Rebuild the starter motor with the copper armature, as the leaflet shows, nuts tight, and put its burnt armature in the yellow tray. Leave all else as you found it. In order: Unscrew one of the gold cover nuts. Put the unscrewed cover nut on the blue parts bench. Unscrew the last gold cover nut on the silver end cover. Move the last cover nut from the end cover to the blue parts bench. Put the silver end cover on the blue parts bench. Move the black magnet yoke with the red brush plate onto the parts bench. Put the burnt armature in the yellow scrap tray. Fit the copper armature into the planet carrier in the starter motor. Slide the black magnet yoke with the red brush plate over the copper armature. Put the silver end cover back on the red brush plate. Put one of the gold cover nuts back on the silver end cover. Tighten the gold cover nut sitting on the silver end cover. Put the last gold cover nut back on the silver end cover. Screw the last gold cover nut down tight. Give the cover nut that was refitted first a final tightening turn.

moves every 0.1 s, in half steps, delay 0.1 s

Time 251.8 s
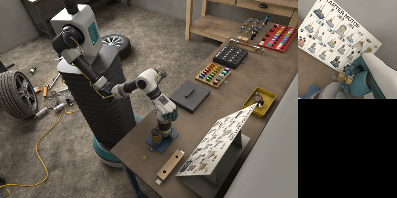C547 R509692395510599493579487440008t515530624i515564625m506543571r490541562l479540557e424690442

R499496502496400501500m500500502r500500502
R499496502492398499500m500501502r500500502l500500501
R497496503488398498500
R495498502485396495500m500501501
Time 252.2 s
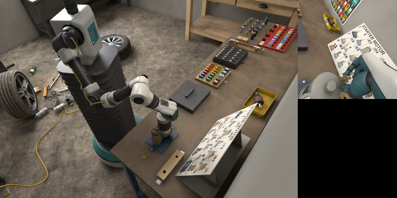C547 R510692396513599496599488509009t515529624i515564625m507543573r490541565l478539559e416683423

R495496502482398490500
R494496500481400483500
R494498500481400474500
R492498499485402469500
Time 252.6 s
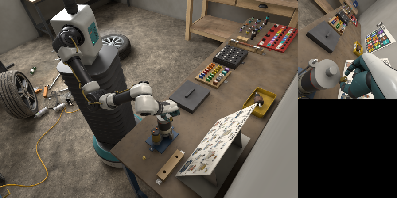C547 R509692396523597496565488575009t515529624i515564625m507543574r490541566l478539559e421673416

R492498499490416469500
R494498500494426468500
R494498500497438472500
R496496501500464483500
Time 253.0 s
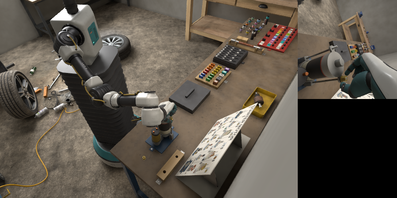C547 R509692395544589510504487599009t515529624i515564625m507543574r490541566l478539559e429663415

hold
hold
hold
Rt500504500i500497500
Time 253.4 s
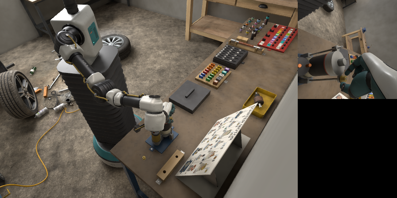C547 R509692395548586517488487598009t515529624i515564625m507543574r490541566l478539559e433658415

hold
Rt500504500i500496500
Rt499504500i500496500
R498496506499502502500t499504500i500496500
R498496506499504502500t500499500i500498500
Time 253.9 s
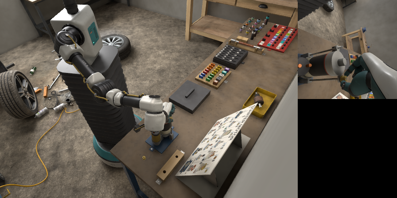C547 R509692395548586517488487598003t515534624i516560625m507543574r490541566l478539559e433658415

R498496506499510504500t501505498i501496498
R499496504499518508500t501511496i501491497m500500497r500500497l501500498
R500494506502542520500t502515495i502488496
R502494507505568529500m500500497l501500497
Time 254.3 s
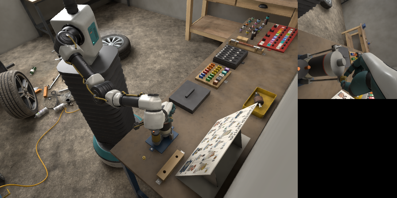C547 R509692395546588513496488599001t515534624i516558625m507544573r490541565l479539559e431660415

R502494507508584532500i502488496m500500497r500500497
R504494508513592530500m500500497l500500498
R504494506518596527500m500500497r499500497l500500498
R503494503521598520500
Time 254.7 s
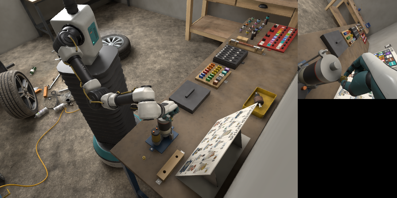C547 R509692396527596497553488584001t515535624i516558625m507544569r491541561l479540556e422671416

R501496503521602514500m500500497r500501497l500501498
R499496502518606508500
R499496502516608503500
R499496504511604499500m500500497r500501498l500501498
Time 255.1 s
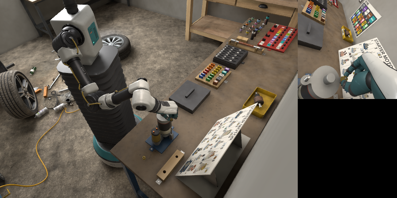C547 R509692395513599497596488524001t515536624i516558625m507544566r490541558l478540553e416681421

R499496504507600498500
R499496504504600499500
R499498504503600499500
R499498504503602497500
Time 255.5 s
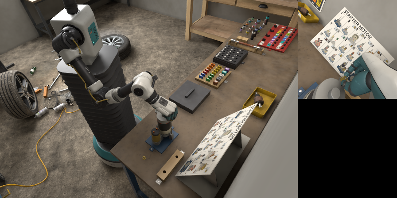C547 R509692395511599495587487452001t515535624i516558625m507544563r490542556l478541551e421689437

R499498504506608494500t503513496m500501500r499501499
R497498503506612487500
R496498505504614482500
R495498507500610477500
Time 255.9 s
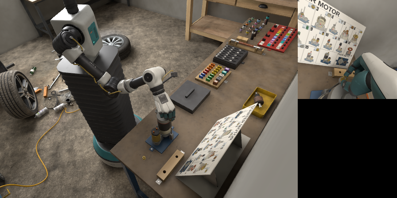C547 R509692396512599491528488405001t515535624i516558625m507545563r490543556l478541551e433687453

R495498507493606472500
R497498508490588473500
R498496506493548485500
R497496503
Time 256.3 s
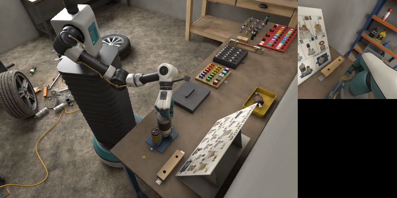C547 R509692396518595476453487413001t516535624i516558625m507545563r490543556l478541551e443679459

R497496501501502498500
hold
R497496501500500500500
R497496501501494503500t501508498i501493498
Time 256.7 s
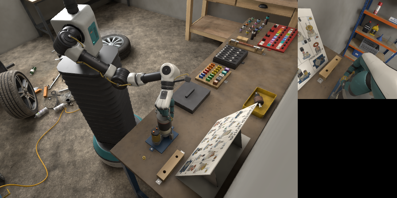C547 R509692396519595474447488416001t516535624i516558625m507545563r490543556l478541551e444678459

R497496501502480507500t500501500i500499500
R498496499504460512500t500498500i500502500
R501496498507430522500t500497500i500504500
R501496498506406525500
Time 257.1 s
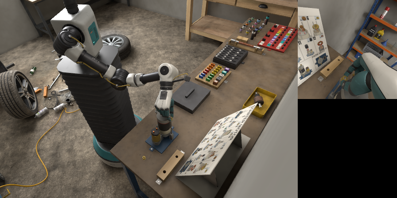C547 R509692396518596479461487409003t516534624i516560625m507545563r490543556l478541551e442680458

R500496500502396526500t500498500
R500496500497396522500
R499496502493396514500m500500501r500500501l500500501
R499496502492396510500m500498504r500499504
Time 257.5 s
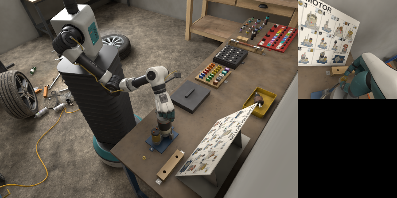C547 R509692395510599491533488406008t516531624i516563625m507545563r490543556l478541551e433687452

R499496502494398506500t499499500i499501500m500498505r501497505l501498505
R499496502497402503500m499499507r500498506l501499503
R497496503497402501500m499500506r500499503l501498504
R497496503496400501500r500500502l501498503
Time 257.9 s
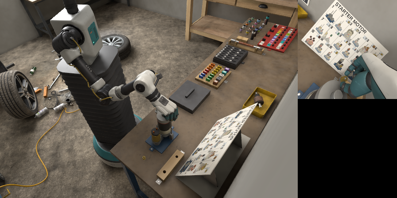C547 R509692395510599494592488463008t515530624i515564626m506543570r490540562l478540555e419688432

R497496503494400500500m500500502r500500502
R499496502490396499500m500501502r500500502l500500502
R497496501485396495500r500500502
R497494503481396487500r500500502
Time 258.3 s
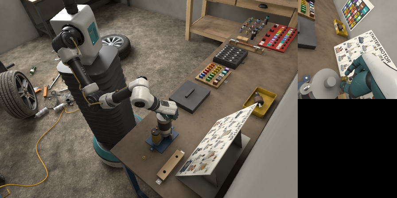C547 R509692396513599496596488527008t515530624i515564626m506543573r490540564l479538558e416680421

R495496502481396481500m500500501l500501501
R493496502481400476500
R493496502489436483500
R497496503496474492500
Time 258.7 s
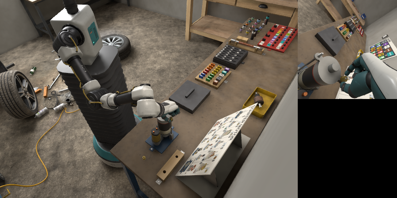C547 R509692396528596497549488586009t515530624i515564626m506543574r490540566l479539559e423670416

hold
hold
R499496504499502502500t500504500i501495500
R499496504499504502500t500505500
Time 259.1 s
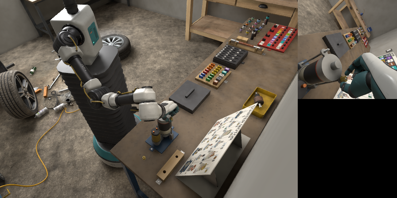C547 R509692396532595499539488591009t515530624i515564626m506543574r490540566l479539560e424669416

Ri501494500
R497496501500504500500t500499500i500494500
R499496502501510503500t500499500i500494500
R499496502504520506500t501506498i501495498
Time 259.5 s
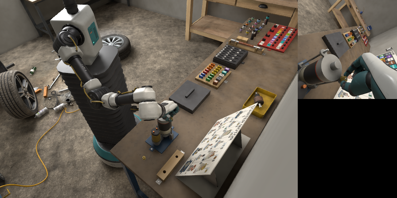C547 R509692396531595499541488590003t515533625i516559626m506543574r490540566l479539560e424669416

R501496503510550514500t501512497i502490496m500500497r500500498l500500498
R502496501514580520500t501516495i502487494r500500497l501500497
R501496503518596517500t502514496i502486494m500500497r500500497
R501496503519600511500m500500497r500500497l501501497
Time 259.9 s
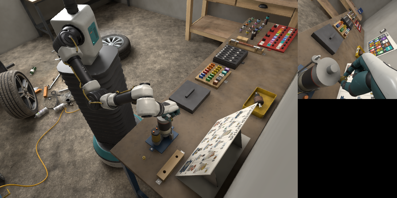C547 R509692396521598496570488570001t515535624i516558626m506544572r490540564l479539558e420673417

R499496502519604507500m500500497r500500497
R499496502516608503500m500500497r500500497l500500498
R499496504509604499500i502487495m500500497r500500497l500500498
R499496504504598499500
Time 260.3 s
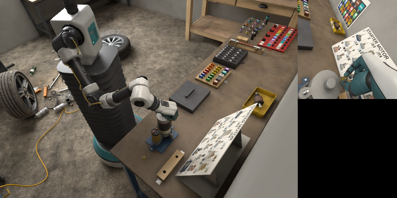C547 R509692395512599497599488500001t514535624i516558625m506544569r490540561l479540555e416684424

R499496504503596499500i502486495m500500497r500501498l500501498
R499496504503598499500
R499496504503602497500m500500497r500501498l500501498
R497496503505606491500
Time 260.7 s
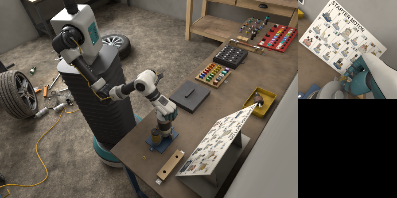C547 R509692396510599493575488435001t514535624i516558625m506544565r490541558l479541552e425690443

R497496503505606487500
R496496505504606482500t503513496m500501499r499502499
R495498507500606477500
R495498507493606470500
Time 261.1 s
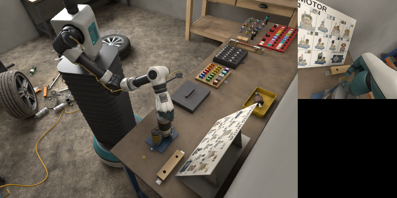C547 R509692396514598488497488401001t515535624i516558625m507545563r490542556l478541551e439683457

R495496507490588473500
R498496506493550485500
R499496504
hold
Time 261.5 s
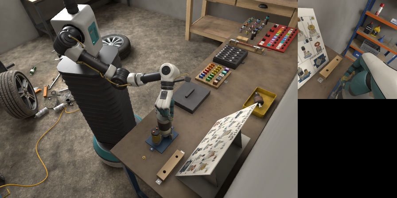C547 R509692396519595474448487416001t515535624i516558625m507545563r490543556l478542551e444678459

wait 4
R499496502
hold
hold
R499494502502486505500t501508497i501492497
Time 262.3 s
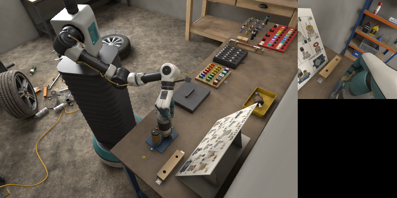C547 R509692396519595474447488416001t515535624i516558625m507545563r490543556l478542551e444678459

R500494500505466510500t500501500i500499500
R501494498506438519500t500498500i500502500
R501496498506412525500t500496500i500503500
R501496498502398526500t500496500i500504500
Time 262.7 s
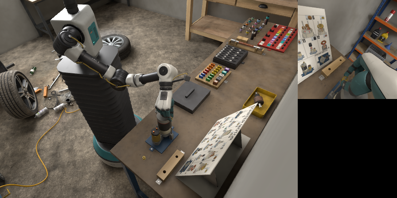C547 R509692396516597482470487405004t515534624i516560626m507545563r490543556l478542551e441681457

R498496499498394523500
R497496501494394517500
R499496502494394513500m500499503r500499502l500499501
R499496502494398506500m500498504r500499504l501497503
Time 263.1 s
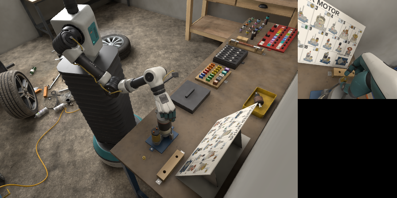C547 R509692395510599491545488412009t515530624i516563626m507545563r490543556l478542551e431688451

R499496502495400502500m500499507r500497505l501498505
R497496503497400501500r500499506l500499503
R497496503497402503500m500500503l500500502
R497496501493400502500m500500502r500501503l500500502
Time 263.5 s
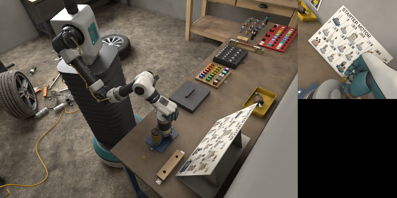C547 R510692395511599495593488466009t515530624i516564626m507543570r490540562l479539555e419688434

R499496502490398499500m500500502r500500502
R497496503487396495500m500500502r500500502l501500502
R495496502482396490500m500500502
R493496502480396485500m500500502l501500502
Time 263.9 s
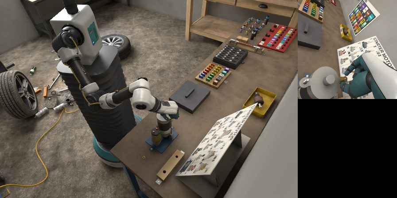C547 R510692396515599496591488539009t515530624i516564626m507543572r490540565l478539558e417678419

R494498500482400479500
R495496502488422481500l500500501
R497496503494460487500
hold
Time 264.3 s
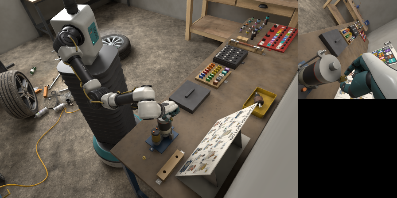C547 R509692395530595498544488589009t515530624i516564626m507543574r490541566l479539559e424669416

hold
hold
hold
R499496504499502502500t500505500i500493500
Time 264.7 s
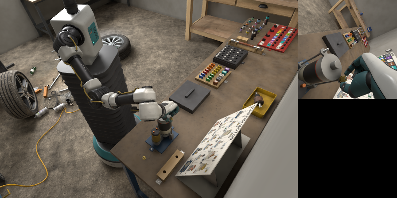C547 R509692396532595499539488591009t515530624i516564626m507543574r490541566l479539559e425669416

R499496504
R499496504499504502500t500505500i501493499
R497498503501506503500t500501500i501495500
R497498503501510503500t500506498i501492497
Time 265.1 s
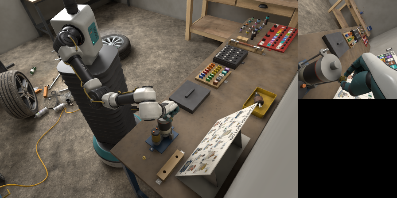C547 R509692396531595499540488591003t515533625i516559626m507543574r490541566l479539559e425669416

R499496502502518505500t502511496i502487495m500500497r500500497l500500498
R501496503509548511500t502515495i502484494l501500497
R501496503515580518500m500500497r500500497
R499496502519598517500m500500497r500500497l501501497
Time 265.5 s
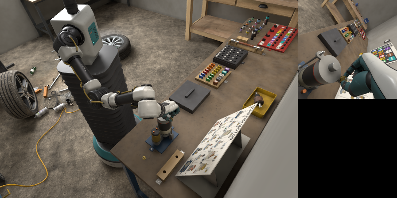C547 R510692396526597497557488581001t515534624i516557626m507543572r490540564l479539558e422671416

R501496503521602514500i503485494m500500497
R499496502519604507500t503513496m500500497r500500497l500500498
R499496502514606503500m500500497r500500497l500500498
R499496504509604499500
